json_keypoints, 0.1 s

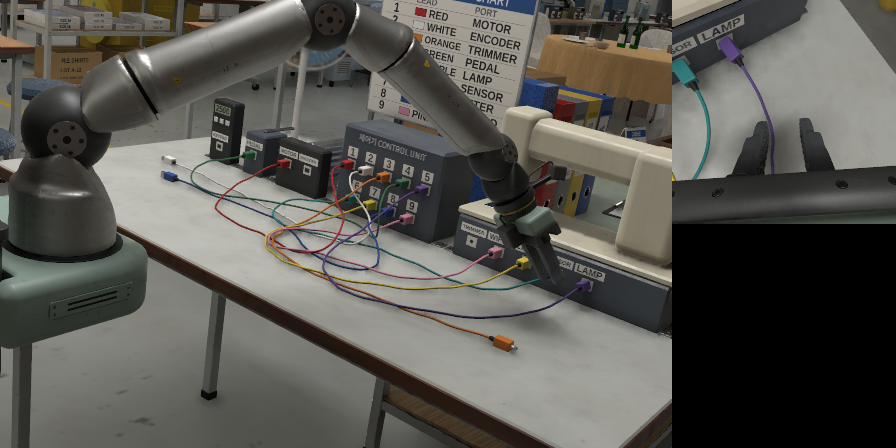R 657 -457 885, 35 -47 -81, -51 -82 25, 30. Base. Camera -615 -978 1364, 75 58 -32, 64 -76 14
{"arm": {"points": [614.7, -400.7, 982.7, 669.6, -436.4, 879.2, 644.2, -477.3, 891.7]}, "base": [0.0, 0.0, 0.000]}

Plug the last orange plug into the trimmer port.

{"arm": {"points": [596.0, -401.0, 984.4, 646.5, -441.2, 880.2, 614.8, -478.0, 890.9]}, "base": [0.0, 0.2, 0.000]}
